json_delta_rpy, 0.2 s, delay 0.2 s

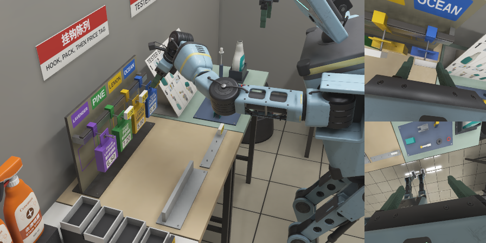R 357 -243 445, 0 0 -100, 0 -100 0, 110. L 716 61 261, 51 -2 -86, 0 -100 2, 58. Base. Camera 127 1355 997, 29 -78 -55, -94 -34 -2

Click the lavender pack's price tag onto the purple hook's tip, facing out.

{"left": {"position": {"x": -2.9, "y": 0.6, "z": 4.7}, "grip": 0.58}}
